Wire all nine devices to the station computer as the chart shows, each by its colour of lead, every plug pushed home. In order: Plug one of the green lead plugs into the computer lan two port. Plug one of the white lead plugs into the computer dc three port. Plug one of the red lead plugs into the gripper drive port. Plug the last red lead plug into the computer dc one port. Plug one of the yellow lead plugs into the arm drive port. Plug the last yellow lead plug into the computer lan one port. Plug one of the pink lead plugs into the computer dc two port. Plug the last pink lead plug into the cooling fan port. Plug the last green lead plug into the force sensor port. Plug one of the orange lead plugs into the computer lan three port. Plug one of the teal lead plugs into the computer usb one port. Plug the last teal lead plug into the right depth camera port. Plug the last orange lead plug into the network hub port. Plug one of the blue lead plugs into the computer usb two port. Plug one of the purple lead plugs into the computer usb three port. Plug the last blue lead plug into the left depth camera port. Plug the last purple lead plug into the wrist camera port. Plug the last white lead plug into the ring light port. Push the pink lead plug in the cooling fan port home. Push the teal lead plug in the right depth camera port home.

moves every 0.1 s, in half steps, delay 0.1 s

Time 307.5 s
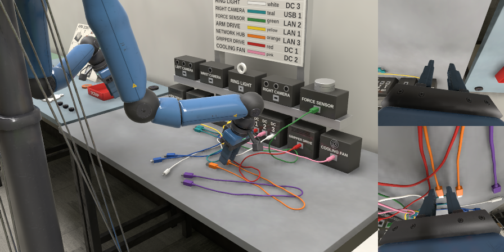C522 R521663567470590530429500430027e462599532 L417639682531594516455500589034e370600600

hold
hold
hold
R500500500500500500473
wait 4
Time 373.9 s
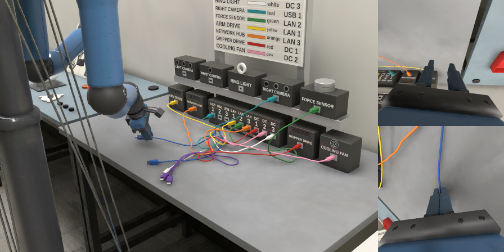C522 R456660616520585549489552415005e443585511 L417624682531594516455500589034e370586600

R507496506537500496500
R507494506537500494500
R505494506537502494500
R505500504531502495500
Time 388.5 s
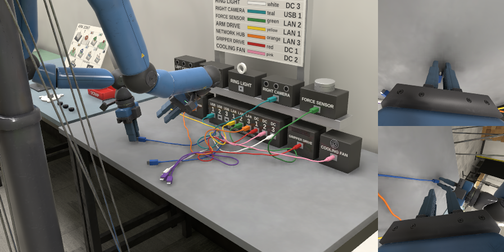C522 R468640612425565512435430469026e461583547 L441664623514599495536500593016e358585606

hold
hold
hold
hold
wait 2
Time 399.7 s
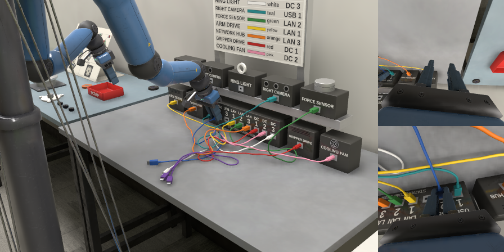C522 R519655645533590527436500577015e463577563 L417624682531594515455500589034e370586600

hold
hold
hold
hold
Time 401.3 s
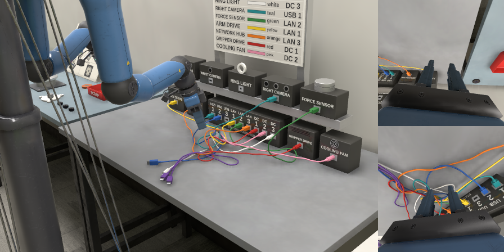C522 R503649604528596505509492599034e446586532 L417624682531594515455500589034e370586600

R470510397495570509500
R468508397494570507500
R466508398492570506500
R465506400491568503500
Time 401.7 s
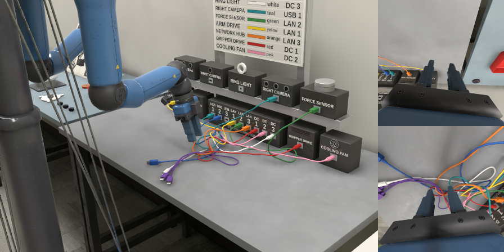C522 R496650581520597488559497580034e439586522 L417624682531594515455500589034e370586600

R465502400489568501500
R461500401488568498500
R458498404486568498500
R457496408484566497500
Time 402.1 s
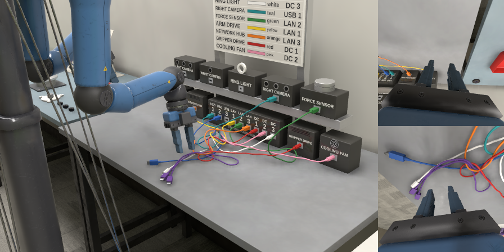C522 R487651559510595472592502539034e432585513 L417624682531594515455500589034e370586600

R454494411483566495500
R458492423483558495500
R467492442487544496500
R479496465490528497500
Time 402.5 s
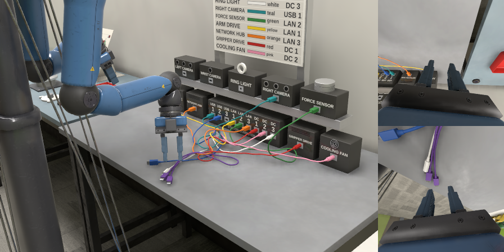C522 R478649542498591460600501497034e425583508 L417624682531594515455500589034e370586600

R492498485
hold
R500500500500500500500
hold
R500500500500500500486
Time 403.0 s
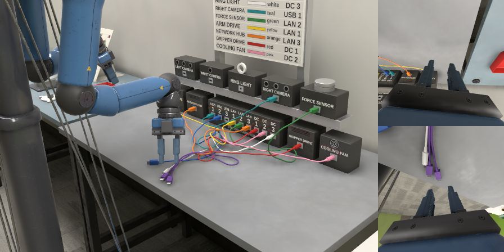C522 R477649540496591458600500491034e424582508 L417624682531594515455500589034e370586600

hold
hold
hold
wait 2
R499508496
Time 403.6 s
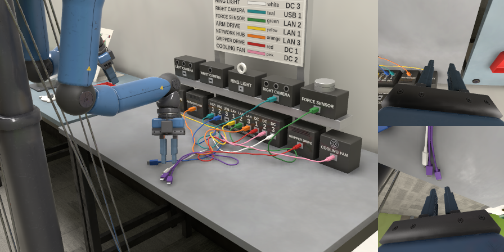C522 R477649540496591458600500491020e425582508 L417624682531594515455500589034e370586600

R496522486500502500500
R495538482
R496552484
R498552491
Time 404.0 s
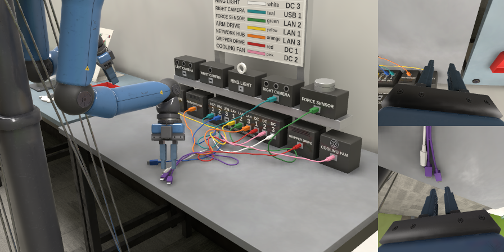C522 R476655537496591458600500490020e423582508 L417624682531594515455500589034e370586600

R499542498502502501500
R499528502
hold
R506500502
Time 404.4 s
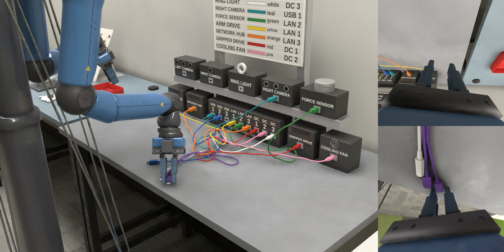C522 R476664537495591458599501489020e424583510 L417624682531594515455500589034e370586600

R518498501
R520500502
R510500501
R503500505
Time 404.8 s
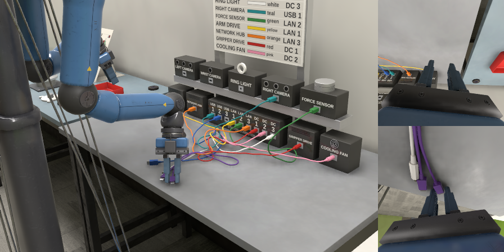C522 R479664537495591458599501489020e425583512 L417624682531594515455500589034e370586600

R502500513
R502500520
R502498520
R502498515
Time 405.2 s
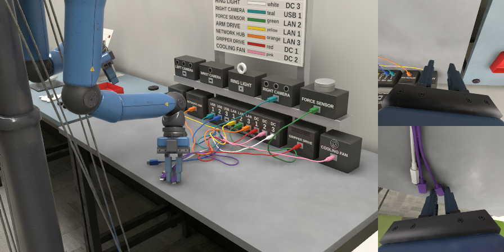C522 R480664540495591458599500490020e428584513 L417624682531594515455500589034e370586600

hold
hold
hold
R500500500500500500480
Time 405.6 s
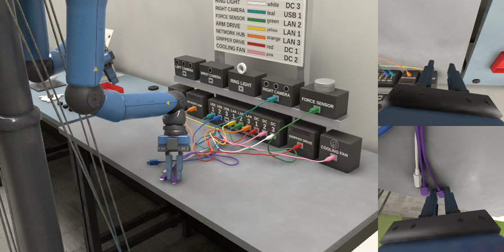C522 R480663542495591458599500489020e429584513 L417624682531594515455500589034e370586600

hold
R500500500
hold
hold
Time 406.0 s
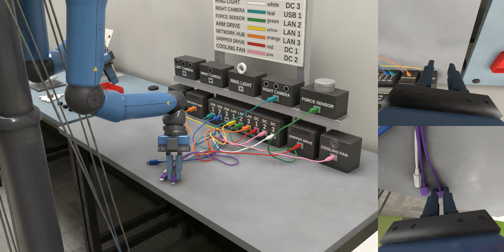C522 R480663542495591458599500489015e429584513 L417624682531594515455500589034e370586600

hold
R500488500
R501470498
R501446498
R501424498498498499500
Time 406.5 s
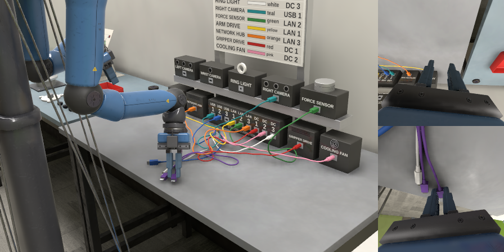C522 R480659541495591459599500490015e427584512 L417624682531594515455500589034e370586600

R507420511500490500500
R518430530507476504500
R531452549510458507500
R539482566513444506500
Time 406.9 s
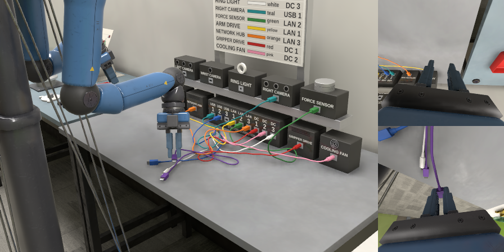C522 R483643546500592462600502503015e428584512 L417624682531594516455500589034e370586600

R542502575515438507500
R542510577515438507500
R539512579513436504500
R537510580512436502500
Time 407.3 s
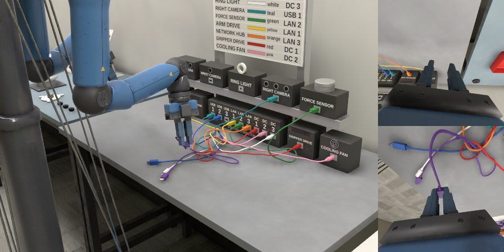C522 R492643562510596474587504549015e435586518 L417624682531594515455500589034e370586600

R536508582513436500500
R534508581511436499500
R532506583509434498500
R531504584507434496500
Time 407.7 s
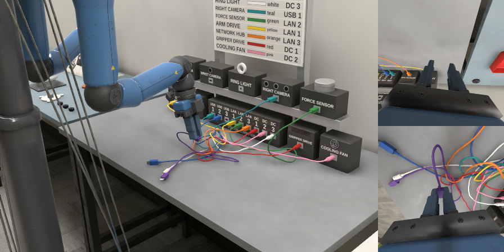C522 R500645581520597489552499585015e441586524 L417624682531594516455500589034e370586600

R529502584506436493500
R527502583505436491500
R525500583503436490500
R525498585503436489500
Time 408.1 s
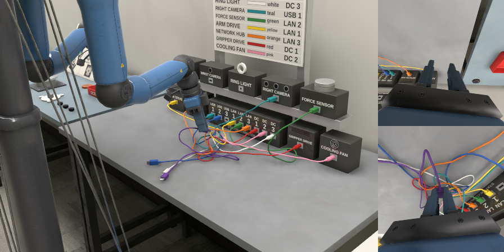C522 R506646600527596504504494600015e446586532 L417624682531594515455500589034e370586600

R524496587504436487500
R523498584502438486500
R525502583501442484500
R529510578501450484500
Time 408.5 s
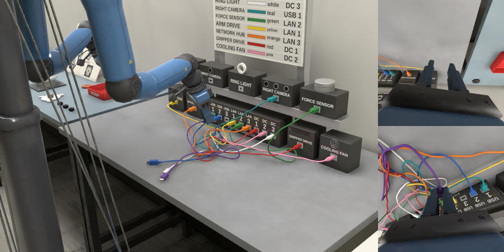C522 R512646619531593520457495590015e452585541 L417624682531594516455500589034e370586600

R530520566500464487500
R531528549500480494500
R528530531501490498500
R523528520
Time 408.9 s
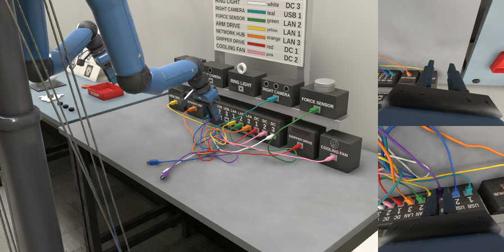C522 R519651632532591527436500577015e458582551 L417624682531594515455500589034e370586600

R517520513500500500500
R507508504
hold
hold
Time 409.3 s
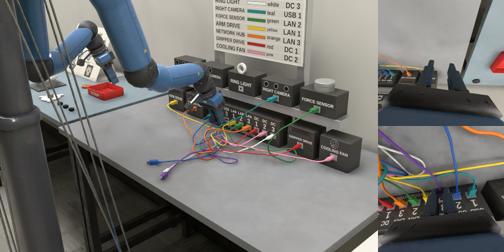C522 R522655635532591527436500576015e461581554 L417624682531594515455500589034e370586600

hold
R505500504
R512502510500502500500
R515500513
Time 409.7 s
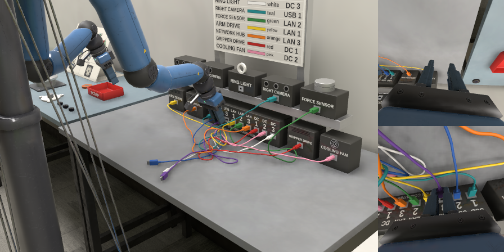C522 R522655635532591527436500577015e462580555 L417624682531594515455500589034e370586600

R515500513
R510498507
R505498504
R505498504
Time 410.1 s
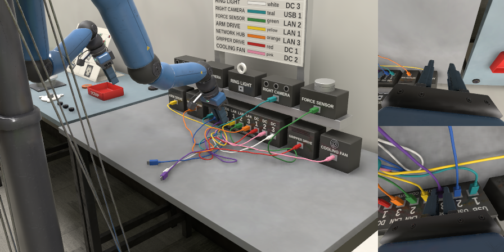C522 R524655637532591526436500577015e463579558 L417624682531594516455500589034e370586600

hold
hold
hold
hold
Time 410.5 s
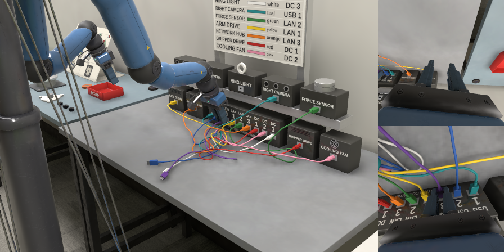C522 R524655637532591526436500577015e463579558 L417624682531594516455500589034e370586600

R508498507
R514498510
R515498513
R517498513
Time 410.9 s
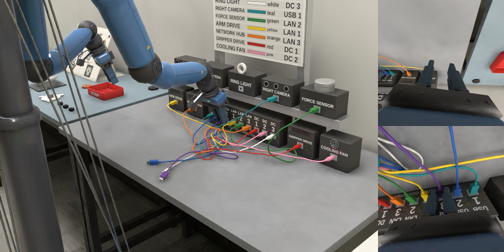C522 R525655637531591526436500577015e464578559 L417624682531594516455500589034e370586600

R515498513
R510498509
R503498503
R495498494
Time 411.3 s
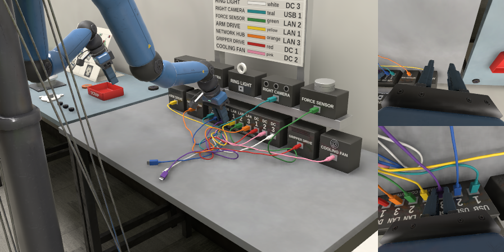C522 R525655638531591526436500577015e464578559 L417624682531594516455500589034e370586600

R493498494
hold
hold
R500498500
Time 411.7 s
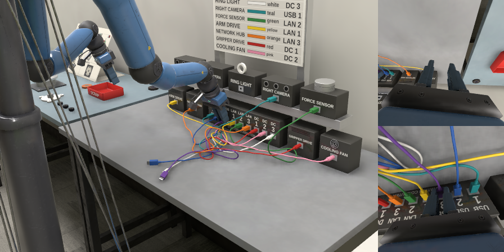C522 R525655637532591527436500577015e463579558 L417624682531594515455500589034e370586600

R505498504
R510498507
R513498512
R515498513
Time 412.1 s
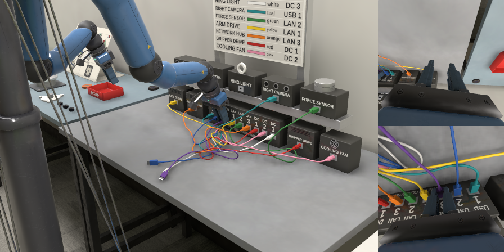C522 R525655637531591526436500577015e465578559 L417624682531594516455500589034e370586600

hold
hold
R505498504
R497498497
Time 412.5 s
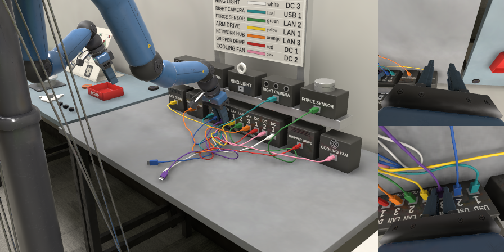C522 R525655637531592526436500577015e465578559 L417624682531594516455500589034e370586600

R495498496
hold
R497498497
hold
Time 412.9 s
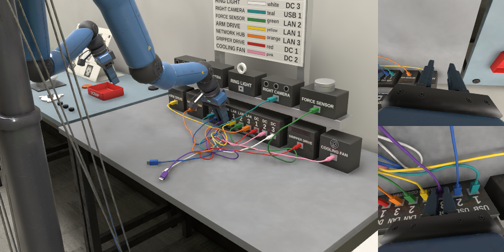C522 R525655637532591527436500577015e464579558 L417624682531594515455500589034e370586600

R497498497500500500519
hold
hold
hold
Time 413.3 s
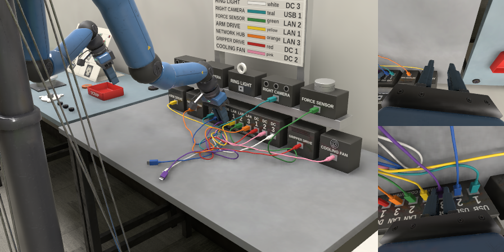C522 R525655637532591527436500577015e464579558 L417624682531594515455500589034e370586600

hold
hold
R499498498
R490484491
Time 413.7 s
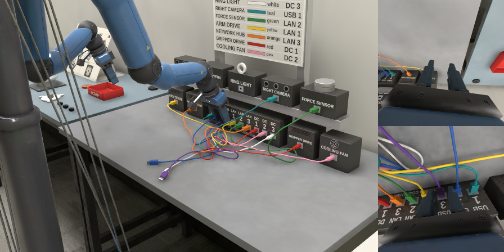C522 R525655637532591527436500577034e463579557 L417624682531594516455500589034e370586600

R477470480500498500500
R458460465496490499500
R447460448489478501500
R443478439481460501500
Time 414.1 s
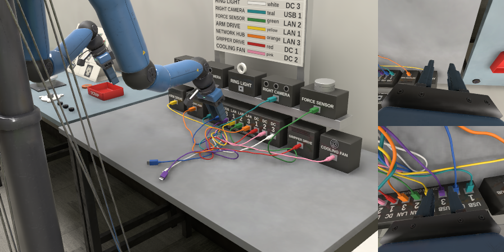C522 R518648631531591527432502573034e456583547 L417624682531594515455500589034e370586600

R446500438475444501500
R449512441474438503500
R452516446477436506500
R452516446479436506500
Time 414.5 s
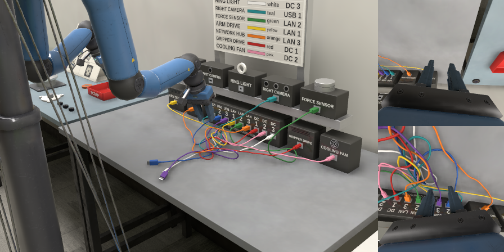C522 R506648618520596521408511538034e450586538 L417624682531594515455500589034e370586600

R452514446481436507500
R450512445484436510500
R450510445488434511500
R449508447490434512500
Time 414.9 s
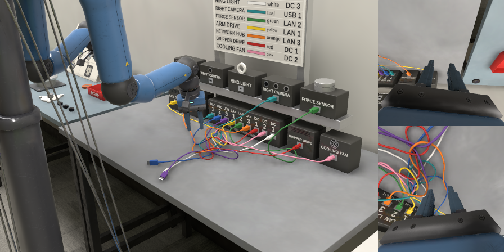C522 R495650606504599515401506488034e446586531 L417624682531594515455500589034e370586600

R449506447492434512500
R449504447496434513500
R449502447498434514500
R448500449502434515500
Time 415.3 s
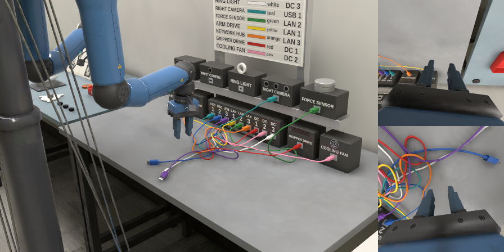C522 R484652594489599509420496440034e441586525 L417624682531594515455500589034e370586600

R447498448503436518500
R447496448507436519500
R448494449511436520500
R448492451513438520500
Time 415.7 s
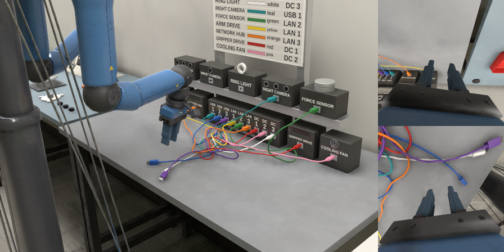C522 R472651582473596503459492409034e436586519 L417624682531594515455500589034e370586600

R451490454513442520500
R461490463512452516500
R471492472511466514500
R486496485506482508500
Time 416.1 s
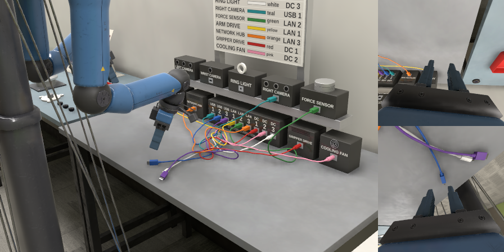C522 R462649573460592499499499400034e432585515 L417624682531594515455500589034e370586600

R495500496
hold
hold
R504516499500502500496
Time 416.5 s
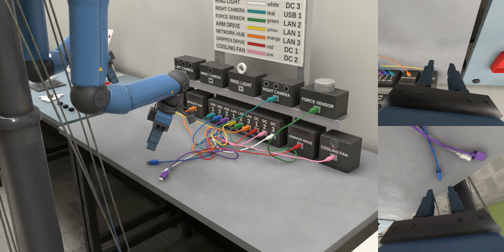C522 R461649572458591498504500400034e432585515 L417624682531594515455500589034e370586600

R506534500500504500500
R508548500500506500500
R509556498500506500500
R506548500501504498500
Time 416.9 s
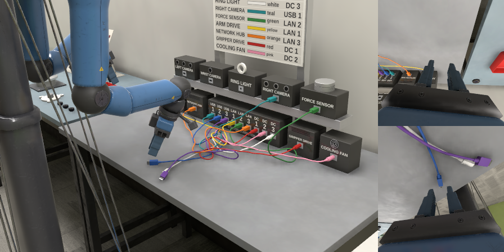C522 R462657572457590499501500400030e433585517 L417624682531594515455500589034e370586600

R502532501
R500516500
hold
hold
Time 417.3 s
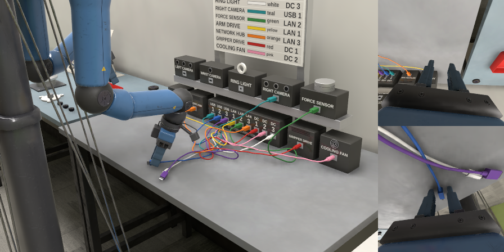C522 R463664572458591500500500400030e434586518 L417624682531594515455500589034e370586600

hold
hold
R501500498500500500470
hold
hold
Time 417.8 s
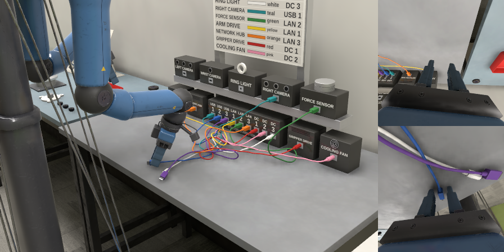C522 R463664572458591500500500400030e434586518 L417624682531594515455500589034e370586600

hold
hold
hold
hold
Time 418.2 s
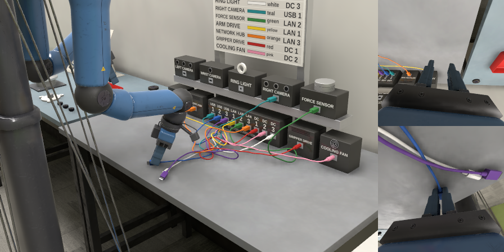C522 R463664571458591500500500400011e434586518 L417624682531594515455500589034e370586600

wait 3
R492494506
R478484516500502500500
R463482533499506502500
R450490548499508502500
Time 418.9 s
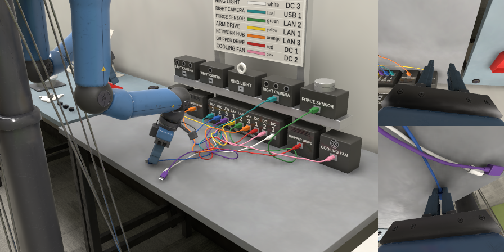C522 R459661574458591500499500400011e434585516 L417624682531594515455500589034e370586600

R445496559500510500500
R445498565502512501500
R450498569502514501500
R456498570502516501500
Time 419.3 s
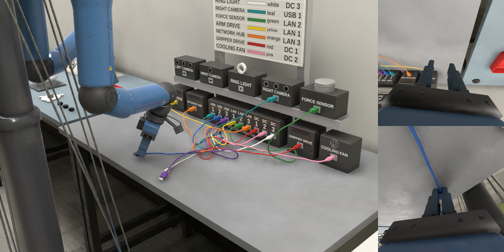C522 R447661587458591503491499400011e438586517 L417624682531594515455500589034e370586600

R461498574501518502500
R467498576501520502500
R473498577502522501500
R479498577502522501500
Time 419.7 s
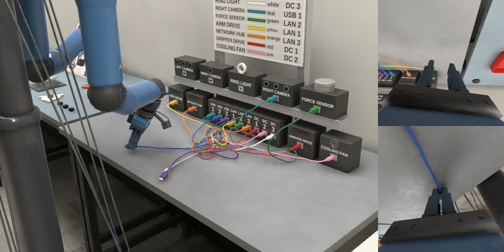C522 R439661603459591509477500403011e442586525 L417624682531594516455500589034e370586600

R486498575500520500500
R493498573500520500500
R498498570502522501500
R504498570502522501500
